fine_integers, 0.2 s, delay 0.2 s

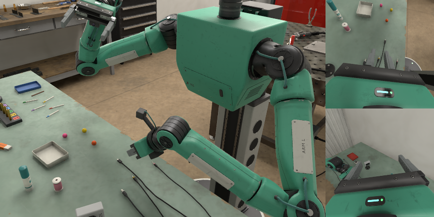R 503 -173 500, 76 55 -33, 64 -71 28, 110. L 465 1 141, 13 -73 -67, -99 -13 -5, 26. Camera 864 612 724, -56 -66 -51, -77 64 0
50289,-17297,50035,-21635,-10904,-16924,11000,46511,103,14099,18507,-16628,8703,2625

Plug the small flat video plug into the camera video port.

50289,-17339,50031,-21617,-10911,-16938,11000,45400,-7300,7662,18008,-17118,7679,2325
